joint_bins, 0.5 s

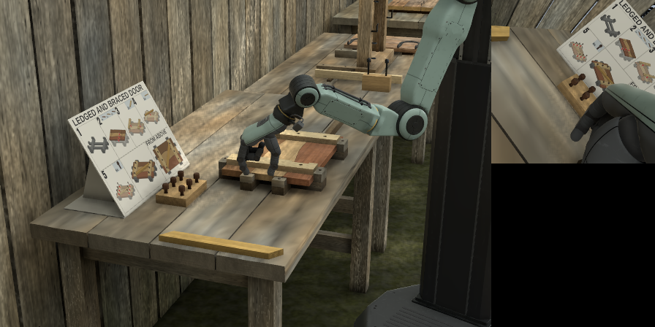R joints 28 16 101 -21 -86 20, 555 -330 96, -10 -7 -99, 57 -83 0, 30, tips 19 22 149, 19 90 150, 8 52 90, -13 49 80. Torso joints 670. Base. Camera 2073 911 870, -71 -60 -36, -64 77 -1

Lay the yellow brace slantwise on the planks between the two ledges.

108 147 94 134 153 77 66 128 128 128 128 128 128 128 128 128 128 128 128 128 128 128 128
